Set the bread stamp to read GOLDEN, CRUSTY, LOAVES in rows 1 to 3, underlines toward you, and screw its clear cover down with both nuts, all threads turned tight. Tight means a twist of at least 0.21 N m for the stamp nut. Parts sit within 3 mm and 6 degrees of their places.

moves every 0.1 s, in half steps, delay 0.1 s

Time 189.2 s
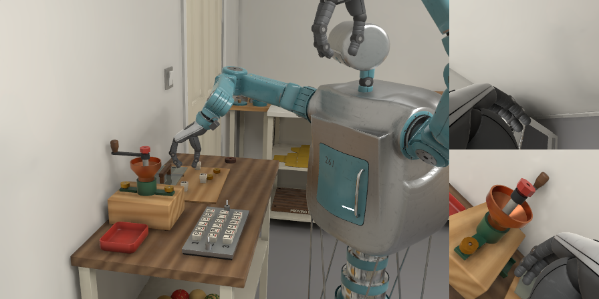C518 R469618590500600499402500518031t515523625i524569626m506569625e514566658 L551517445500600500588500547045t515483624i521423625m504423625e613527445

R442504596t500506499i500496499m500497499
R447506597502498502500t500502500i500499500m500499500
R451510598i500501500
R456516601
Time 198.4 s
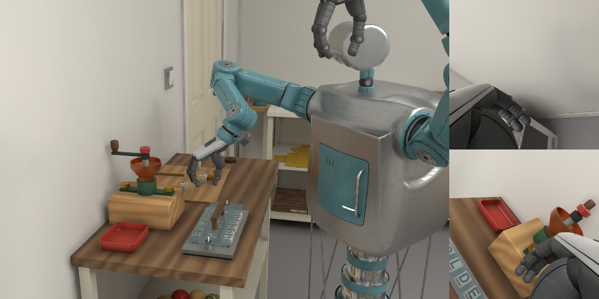C518 R487624572500600499401500484035t515522624i524572625m507572625e506559644 L551517445500600500588500547045t515483624i521423625m504423625e613527445

R482502608502466500500
R486502609500466500500
R490504610500466500500
R495506611500466502500
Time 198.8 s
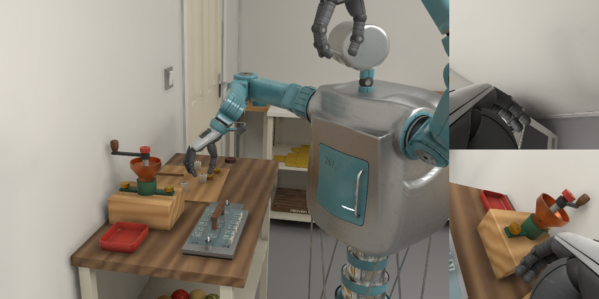C518 R485625592501600499407500463036t515522624i524572625m507572625e529574672 L551517445500600500588500547045t515483624i521423625m504423625e613527445

R496506611502466502500e624582558
R500506610502466502500e614574536
R504508609502466500500e601558522
R511510610502466500500e588544512
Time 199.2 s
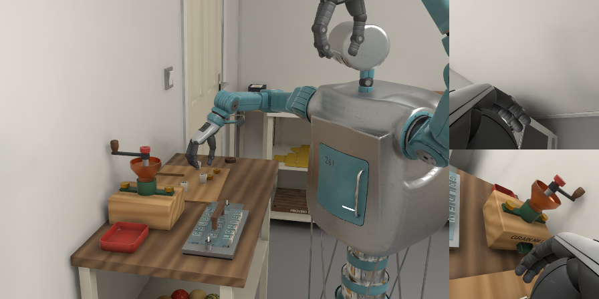C518 R485626618500600499421500439036t515522624i524572625m507572625e553590681 L551517445500600500588500547045t515483624i521423625m504423625e613527445

R515512609502464500500e573532505
R516514607502464500500e560526502
R520516606502464502500e542520497
R525522603502466502500e538514498
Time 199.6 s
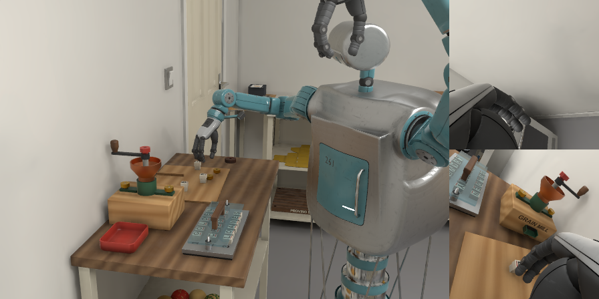C518 R489630640500600499439499421036t515522624i524572625m507572625e567596682 L551517445500600500588500547045t515483624i521423625m504423625e613527445

R527526601502466500500e528510498
R529534592502466500500e516510497
R526540576502464500500e505510497
R519544551502464500500
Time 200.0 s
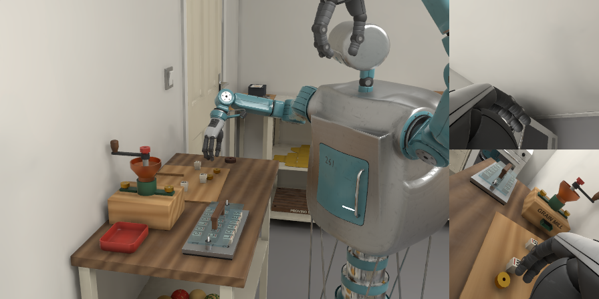C518 R495637658500600499460499408036t515522624i524572625m507572625e571598681 L551517446500600500588500547045t515483624i521423625m504423625e613527445

R512540526502468500500
R504526509502480500500
hold
hold
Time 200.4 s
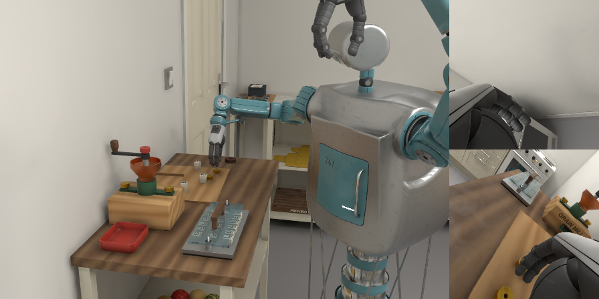C518 R496642660500600499472499404036t515522624i524572625m507572625e569598681 L551517445500600500588500547045t515483624i521423625m504423625e613527445

hold
R500516502
R500532502
R500536502
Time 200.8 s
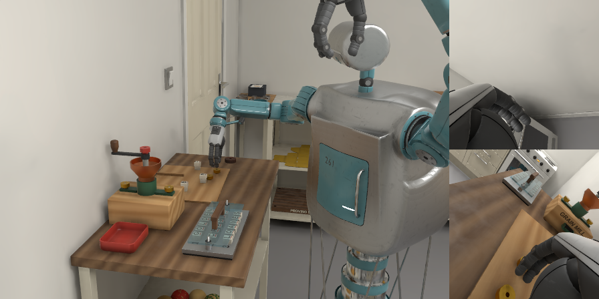C518 R496646660500600500471500404036t515522624i524572625m507572625e569599681 L551517445500600500588500547045t515483624i521423625m504423625e613527445

R500532500t500504500i500497500m500498500
R500522500t500506500i500495500m500496500
R500512500i500495500m500496500
R500506500t500504500i500495500m500496500
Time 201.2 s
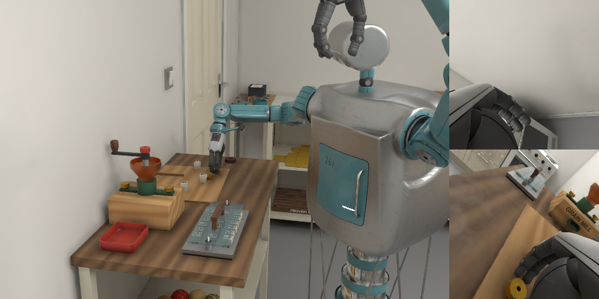C518 R496650660500600500471500404026t515527624i524567626m507568625e569600681 L551517445500600500588500547045t515483624i521423625m504423625e613527445

R500502500t500504500i500495500m500496500
Rt500504500i500494500m500496500
Rt500499500i500499500m500496501
Rt501503499i500497499m499500500
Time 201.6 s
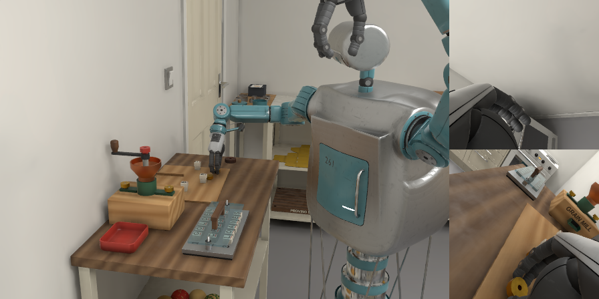C518 R496650660500600500471500404023t514527625i524564626m507565626e569600681 L551517445500600500588500547045t515483624i521423625m504423625e613527445

Rt501510497i499495498m499498498
Rt502516496i499492498m499496498
Rt502517495i499491497m500494497
Rm500494498
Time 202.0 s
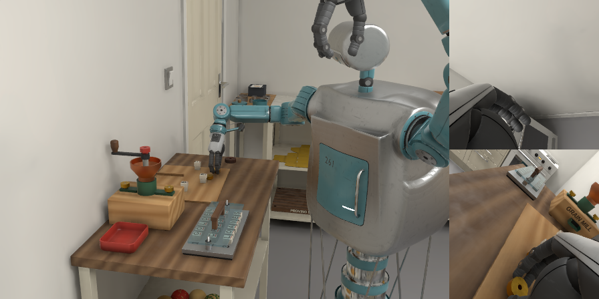C518 R496650661500600500471500404020t515530624i524564626m506564624e569600681 L551517445500600500588500547045t515483624i521423625m504423625e613527445

Rt502515496i498490497
hold
hold
R500480500
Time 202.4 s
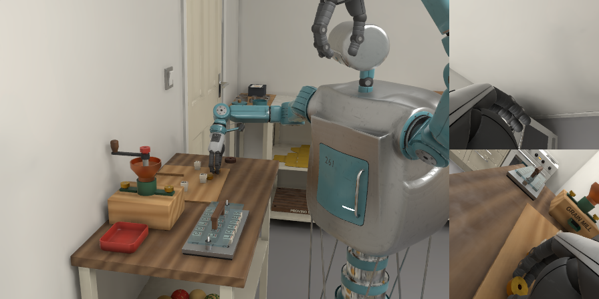C518 R496650661500600500471500404020t515530624i524564626m506564625e569600681 L551517445500600500588500547045t515483624i521423625m504423625e613527445

R502454500500498500500
R507428494500492500500e501488504
R513410485500488500500e495484505
R526406468500482500500e499486504
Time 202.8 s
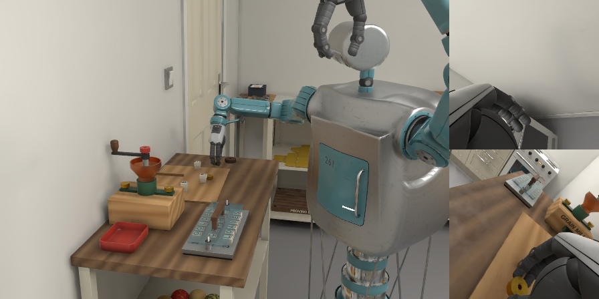C518 R497636659500600500476500403020t515530624i524564626m506564625e569597681 L551517445500600500588500547045t515483624i521423625m504423625e613527445

R539412451500480500500e505490503
R550424435500480500500e511494502
R554438424500480500500e506496501
R553450413500478498500e498498500
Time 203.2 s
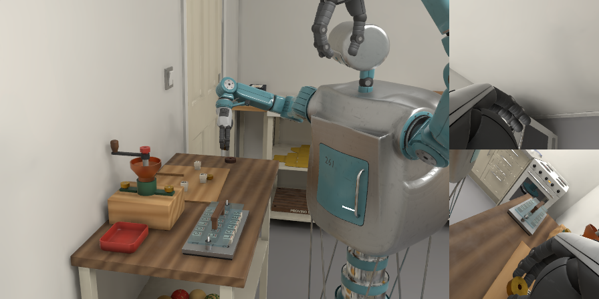C518 R507620646499600501490501400020t515530624i524564626m506564625e571595682 L551517445500600500588500547045t515483624i521423625m504423625e613527445

R550460406500478498500e490494502
R544468399498480498500e480492502
R539472394498480498500e466486503
R535476391498478498500e449480502
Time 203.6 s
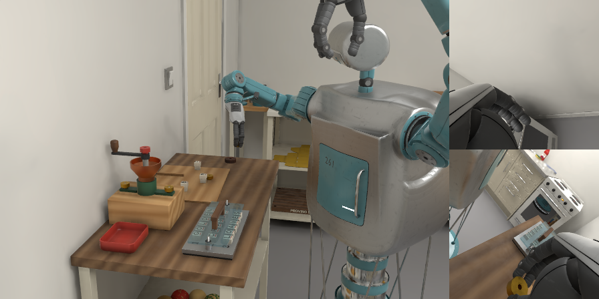C518 R516612626500600501505501400020t515530624i524564626m506564625e566593682 L551517445500600500588500547045t515483624i521423625m504423625e613527445

R530480390498478498500e433468500
R522484387498480498500e417460495
R515488385498480498500e398448482
R511488383498478500500
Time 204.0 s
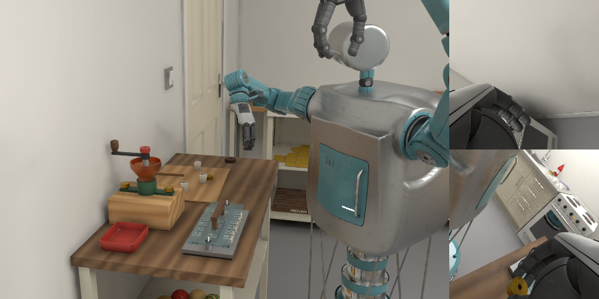C518 R522609603500600501521501402020t515530624i524564626m506564625e549585681 L551517445500600500588500547045t515483624i521423625m504423625e613527446

R507490384498478500500
R500494384498480498500
R494496381496480499500
R486498382496480501500
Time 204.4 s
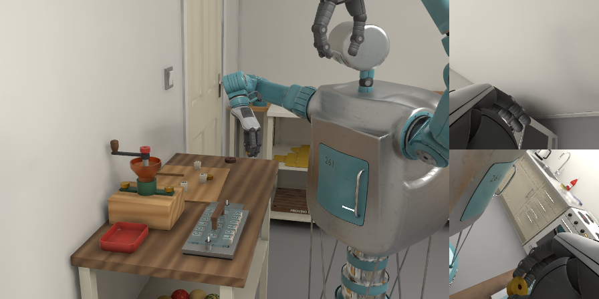C518 R522607576500600501538501407020t515530624i524564626m506564625e524569668 L551517445500600500588500547045t515483624i521423625m504423625e613527445

R480500384498480500500e405438395
R472502383498480500500e417444386
R466506385498480500500t501515496
R460510388498480500500
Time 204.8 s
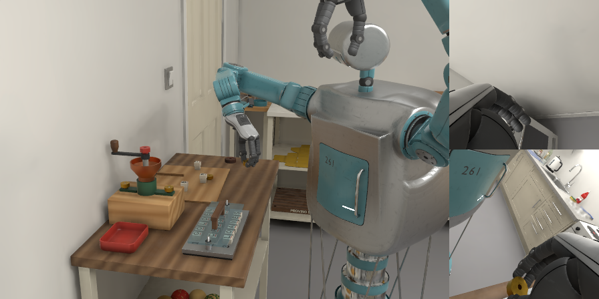C518 R517608552500600502551501414020t514530624i524564626m506564625e506558645 L551517445500600500588500547045t515483624i521423625m504423625e613527445

R455512391496480501500
R449518392496480501500
R444524397498480500500e471512379
R439532402498480502500e480520384
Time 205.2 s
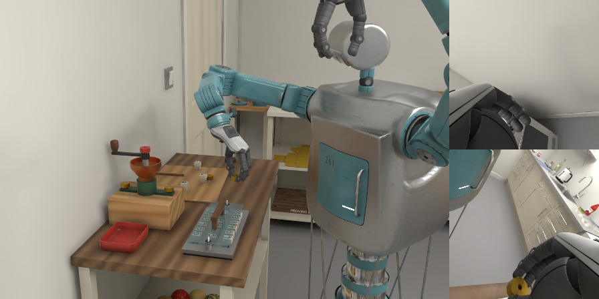C518 R508611533501600501562500422020t514530624i524564626m506564625e498559620 L551517445500600500588500547045t515483624i521423625m504423625e613527445

R436540407498480502500e488534384
R434554418498480500500e497544388
R436566429498480502500
R451580451498480502500
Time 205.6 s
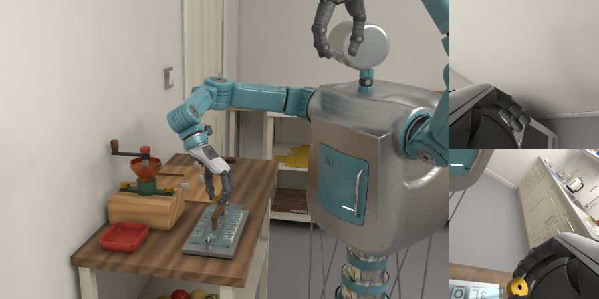C518 R495621516501600501573500432020t514530624i524564626m506564625e497568596 L551517445500600500588500547045t515483624i521423625m504423625e613527445

R467588468498482502500
R478576484498486502500
R491556494500490502500
R496530499
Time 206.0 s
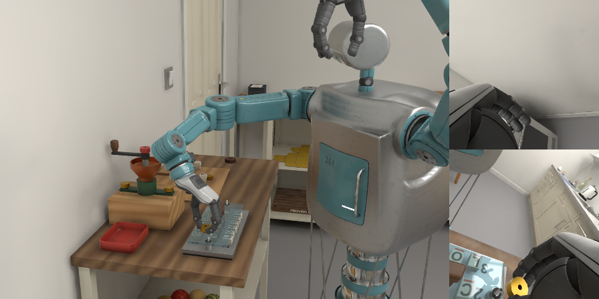C518 R490637511501600500580499440020t514530624i524564626m506564625e500579585 L551517445500600500588500547045t515483624i521423625m504423625e613527445

hold
hold
hold
hold
R508498509
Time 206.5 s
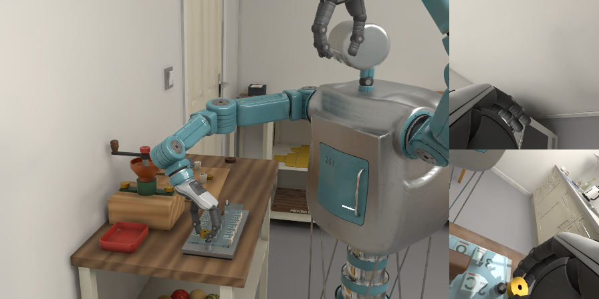C518 R490638511500600500581500441020t514530624i524564626m506564625e500579584 L551517445500600500588500547045t515483624i521423625m504423625e613527445

R513498516502500498500
R511500512
R505504505e497494505
R502508502
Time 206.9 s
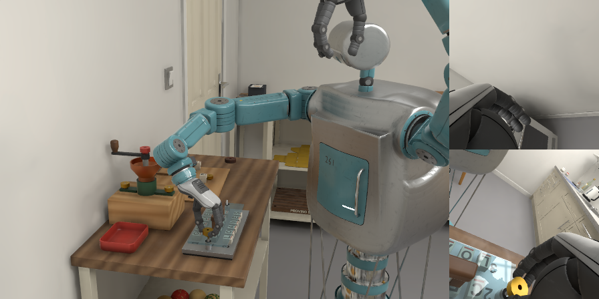C518 R492638513501600501581500441020t514530624i524564626m506564625e499579587 L551517446500600500588500547045t515483624i521423625m504423625e613527445

R500510500
R500506500
hold
R500500500
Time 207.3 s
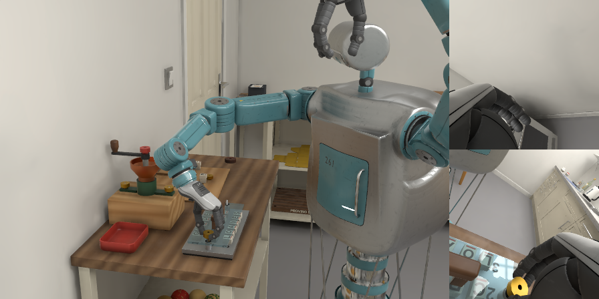C518 R492640513501600501581500441020t514530624i524564626m506564625e499579587 L551517445500600500588500547045t515483624i521423625m504423625e613527445

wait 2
R500506500t503523492i498486496m500491497
R500510500500508500500t504528489i497483494m500489495
R500508500502546502500t504529489i497482494m500488495
R500502502502586502500e480470580
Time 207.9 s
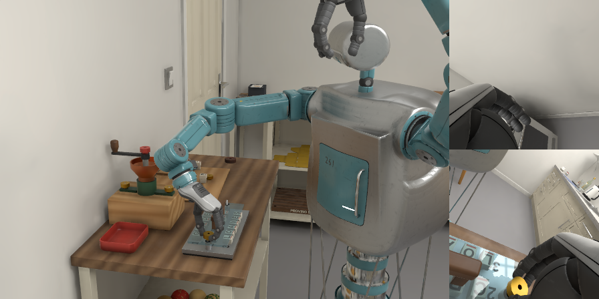C518 R492641513501600502572501431018t514531624i524564626m507564624e498579591 L551517445500600500588500547045t515483624i521423625m504423625e613527445

R500500502500596502500
R500502502500588500500e496434548
R500500502500574500500
R500500502500544500500
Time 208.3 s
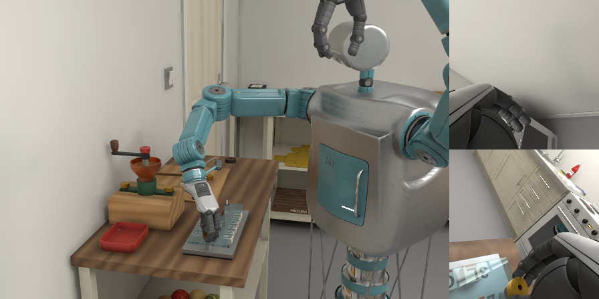C518 R492641513501600502523502403018t513531624i524563626m507564624e496566602 L551517446500600500588500547045t515483624i521423625m504423625e613527445

R500502502500518500500t504520493i498488496m499492497
R500502502500506500500t501505499i500497499m500498499
Rt500499500i500501500m500501500
Rt500499500i500501500m500501500
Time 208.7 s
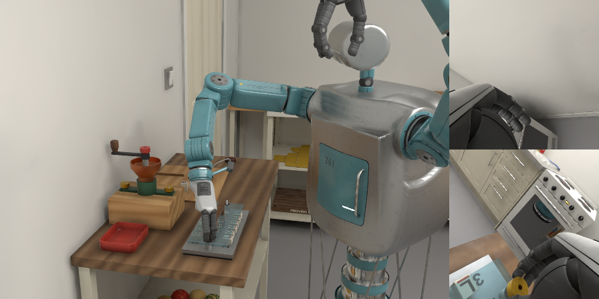C518 R492641513501600501508501400021t512529624i524565626m507565625e497563602 L551517445500600500588500547045t515483624i521423625m504423625e613527445

Rt501498500i499502500m500501500
Rt501498500i499502500m500502500
R500500500t501493500i499507500m500507500
Rt501494500i500507499m500508500
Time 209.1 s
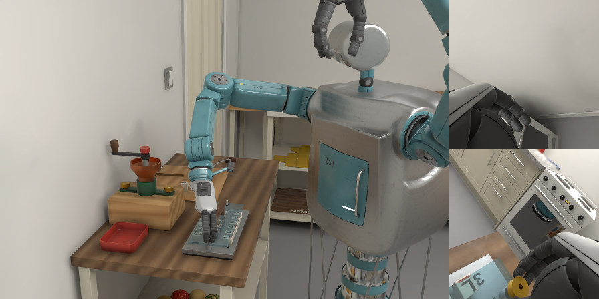C518 R492641514501600501509501400028t513526624i523568626m507569625e497563602 L551517445500600500588500547045t515483624i521423625m504423625e613527445

Rt502496500i500504499m500505500
Rm499500500
R500500498500476500500i500499500e495542503
R498498498500442500500m500498500e492592502
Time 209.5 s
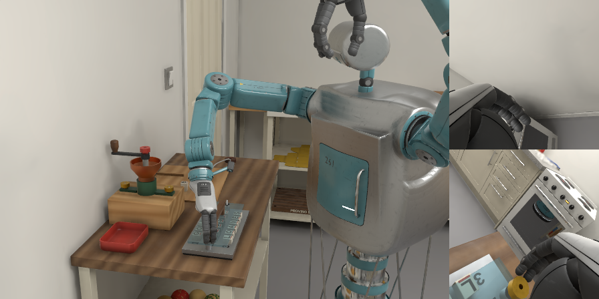C518 R493641514501600502510501401036t515522624i524572625m506573625e496566602 L551517445500600500588500547045t515483624i521423625m504423625e613527445

R496500501500416498500t500504500i500498500m500498500e500606480
R496502501500402498500t500505500i500496500m500496500
R502500500498400498500m500496500
R504498497496430501500t500504500i500496500m500496500
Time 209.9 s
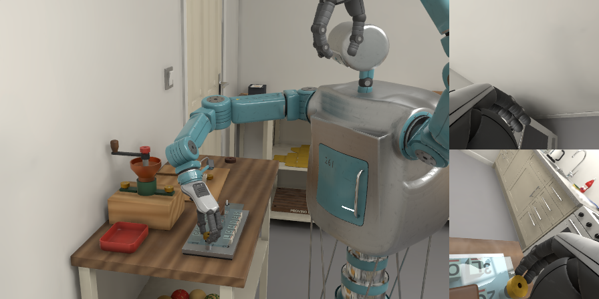C518 R492641514501600502572500431028t515526624i524569625m506569625e498583592 L551517445500600500588500547045t515483624i521423625m504423625e613527446

R502498498496466503500t500504500i500496500m500496500
Rt500499500i500496500m500496500
R500502500500512502500i500496500m500496500
R500502500500554502500i500501500m500496500e486486558
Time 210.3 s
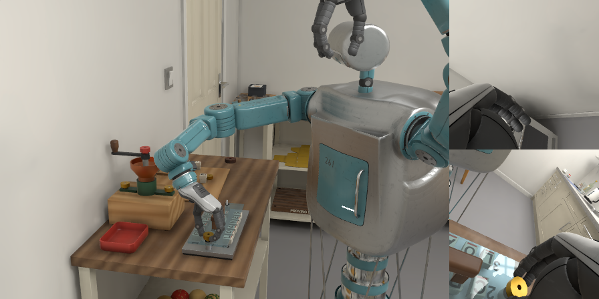C518 R492641513500600500580500440024t515526624i524565625m506564625e499584589 L551517445500600500588500547045t515483624i521423625m504423625e613527446

R498500502500590502500t501509498i500498499m500498499
R498498502500596500500t502520495i499492498m500494497e485454577
R500500502500588498500t503529490i498487496m499488494
R500500500498580498500t503527490i498486496m499486494
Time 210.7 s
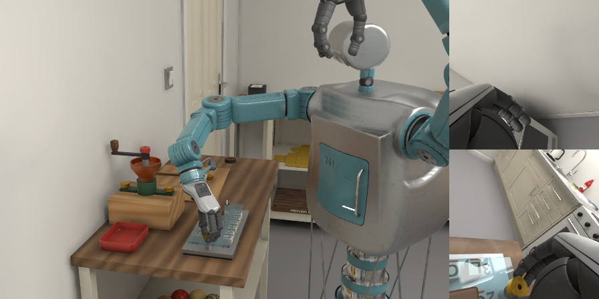C518 R492641513499600501536501407020t515530624i524565625m506565625e496575603 L551517446500600500588500547045t515483624i521423625m504423625e613527445

R500498500498570500500t503527489i498485495m499485493e502432510
R502498500500562500500m500487494
R502500500500560498500m500487495e503472495
R504500499500566498500e497522507
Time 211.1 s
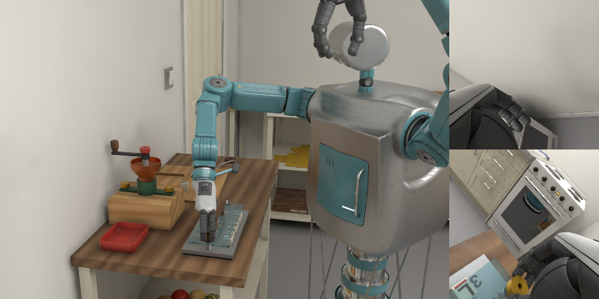C518 R492641514499600501487501401018t514531624i525564625m505563624e496564604 L551517445500600500588500547045t515483624i521423625m504423625e613527445

R502500500500580500500e495558503
R500500498500594500500
R500500498500604500500
R500500498500612500500
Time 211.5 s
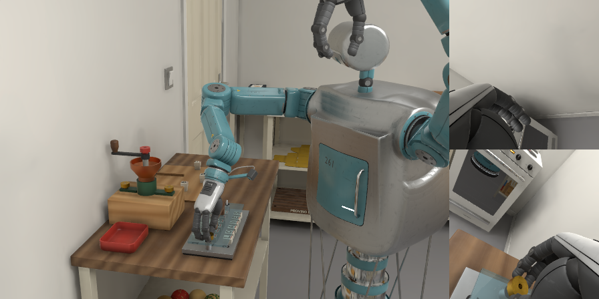C518 R493641514500600501434501425017t513531624i525564625m505563625e496573600 L551517446500600500588500547045t515483624i521423625m504423625e613527446

R500500498500616500500
R500500498500608502500t506527489i496486495e524518409
R500500498502572502500
R498500500502532500500t505521493i497489497m500490496
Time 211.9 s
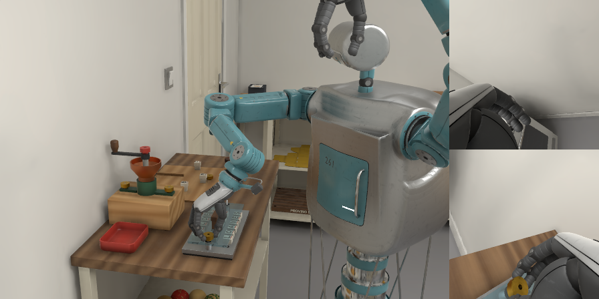C518 R493641513500600500400500492018t513531624i524563625m505563625e500577584 L551517446500600500588500547045t515483624i521423625m504423625e613527445

R498500500500510500500t502507498i500496499m500497499
R498500500500504500500t500499500i501500500m500501500
R500500500502500500500i501501500
R500500500502488498500t500499500i500502500m500502500
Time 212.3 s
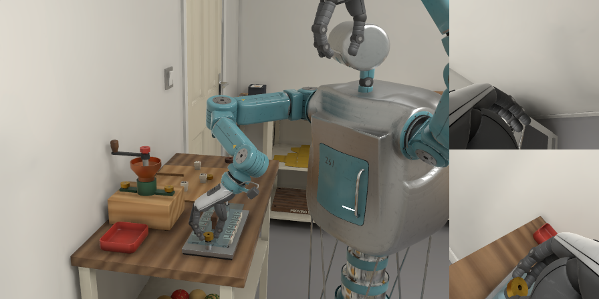C518 R493641513499600500400499499022t513528624i525564625m505564625e500577583 L551517445500600500588500547045t515483624i521423625m504423625e613527445

R500500500502450498500t500499500i500503500m500503500
R498500502500412500500t500495500i500506500m500506500e479484574
R499500504500392500500t501493500i499506500m501507500
R500500502500388500500t502494500m501504500
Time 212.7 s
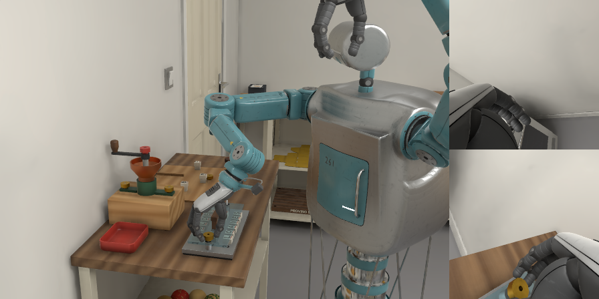C518 R492641513500600500414500448032t513523624i525570625m505570625e497575595 L551517445500600500588500547045t515483624i521423625m504423625e613527445

R500502502500396500500t502498500e492486569
R500502502500406498500e497470544
R498500500500414498500
R496498499500424498500
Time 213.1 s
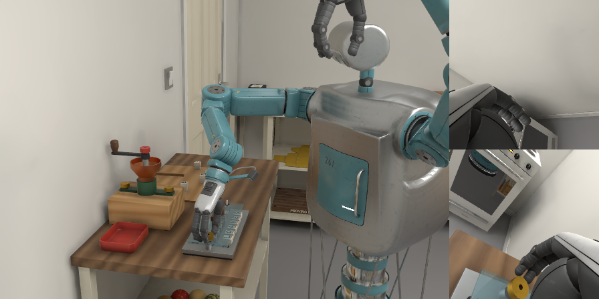C518 R493641513500600501462501408036t515521624i524572625m506572625e496571605 L551517445500600500588500547045t515483624i521423625m504423625e613527445

R496498499500432500500
R498498498498434500500e500538498
R500500498500428500500e501572494
R500502500500420500500e506586478
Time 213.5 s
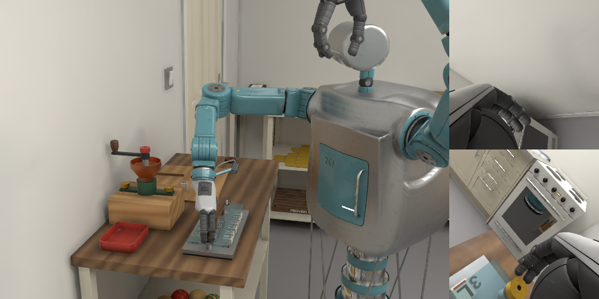C518 R492641513500600500511500401036t515521624i524572625m506572625e496578605 L551517445500600500588500547045t515483624i521423625m504423625e613527445

R500502500500414500500t500504500i500496500m500497500e511574455
R498500500500402500500t500505500i500495500m500495500
R502500500500402500500i500495500
R502500500498434500500t500504500i500495500m501495500
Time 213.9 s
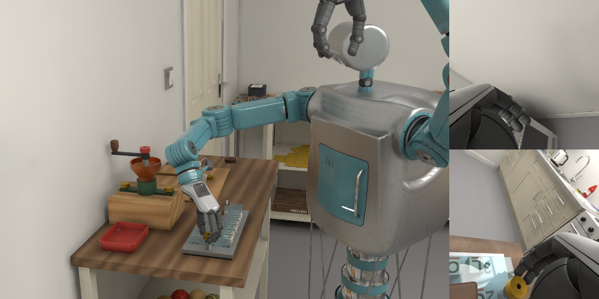C518 R492641513500600500569500428028t515525624i524568625m506568625e499588591 L551517446500600500588500547045t515483624i521423625m504423625e613527446

R500500500500470502500t500503500i500495500m501495500
R498500502500494502500t500498500i500495500m500495500
R498500500500516502500t500501500i499499500m500499500
R498502500502558502500t501513497i499494498m499495498
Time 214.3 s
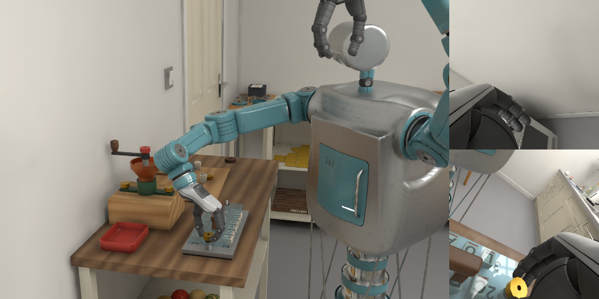C518 R493641513500600500582499443024t515526624i524564626m507564626e499588589 L551517445500600500588500547045t515483624i521423625m504423625e613527446

R496502503502592502500t502524493i498489496m499490495e480490592
R498500502500600500500t503528490i498485495m499487494
R500500502498594500500
R500500500498588500500t504526490i497483494m500486494
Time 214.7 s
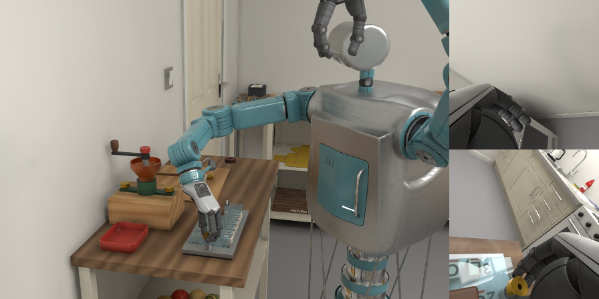C518 R492641513500600501527502404018t514530624i525563625m506563625e496585605 L551517446500600500588500547045t515483624i521423625m504423625e613527445

R502500502498582500500
R502500502498578498500i496484494
R502500502500582498500
R502500500500590500500
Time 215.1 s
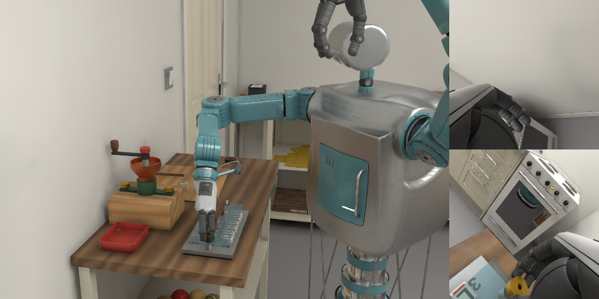C518 R492641513500600501476500403017t514531624i525563625m506563625e496582608 L551517445500600500588500547045t515483624i521423625m504423625e613527445

R502500500500598500500
R502500500500606500500
R502500498500612500500
R500500498500616500500t506526489e521518404
